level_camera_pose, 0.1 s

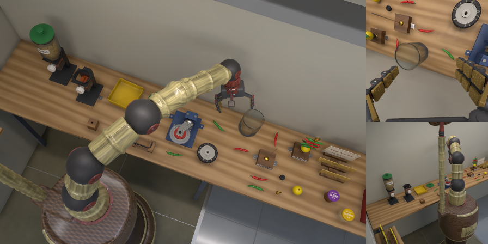R 320 1344 622, 28 95 -11, -96 28 5, 124. Base. Camera 1604, 6 92 38, 100 -6 0
R580836406528595489404528505124 B500500500

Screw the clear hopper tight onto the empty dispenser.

R593839405521598497404522516124
